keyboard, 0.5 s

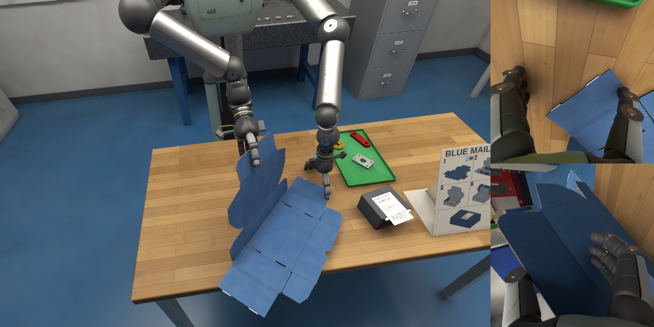R 1 598 563, 19 55 -82, -12 84 53, 55, tips 0 -38 145, 23 36 146, 0 35 146, -23 38 147. L 255 856 709, 1 100 -1, 21 -1 -98, 126, tips 0 82 141, 23 -78 145, 0 -78 144, -23 -78 144. Base. Camera 869, -3 72 69, 100 4 0

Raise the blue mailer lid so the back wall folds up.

R> d11 f54 s52 k17 l4 x1 ring 0 -1 0 L> x1 thumb 0 2 -1 index 0 -2 -1 middle 0 -3 -2 ring 0 -2 -2
